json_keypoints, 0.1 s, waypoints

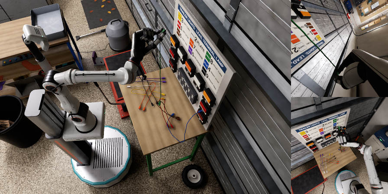R 637 154 808, 87 26 42, -28 96 -1, 0, tips 22 52 176, 23 80 178, 10 64 89, -14 61 79, -31 60 73. Base. Camera 557 -707 1564, -2 53 -85, 100 -5 -5
{"arm": {"points": [533.2, 122.7, 757.3, 640.2, 144.6, 808.0, 634.5, 163.8, 807.8], "thumb": [22.3, 52.2, 176.2], "index": [23.2, 80.5, 177.8], "middle": [9.6, 63.6, 88.9], "ring": [-14.3, 60.8, 79.3], "little": [-31.1, 59.5, 72.5]}, "base": [0.0, 0.0, 0.000]}

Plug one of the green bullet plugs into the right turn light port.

{"arm": {"points": [532.1, 121.8, 757.2, 639.0, 143.3, 808.4, 633.0, 163.1, 808.2], "thumb": [25.8, 72.3, 169.2], "index": [25.8, 62.4, 171.4], "middle": [9.5, 63.6, 88.9], "ring": [-13.9, 60.0, 79.6], "little": [-30.3, 59.1, 73.0]}, "base": [-0.1, 0.5, 0.000]}
